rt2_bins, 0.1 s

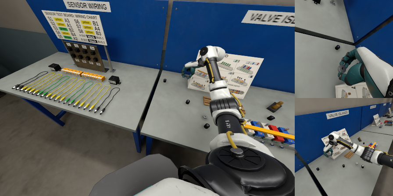R 535 -544 138, 0 0 -100, 94 33 -1, 17, tips 15 32 124, 23 65 125, 6 63 124, -10 43 56, -22 42 51. Base. Head -23 46. Camera 94 -34 571, 61 -27 -75, -39 -92 2

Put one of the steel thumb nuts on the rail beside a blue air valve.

0 128 128 128 128 128 128 248 128 128 128 128 128 128 128 128 128 128 128 128 128 128 128 119 122 122 128 128
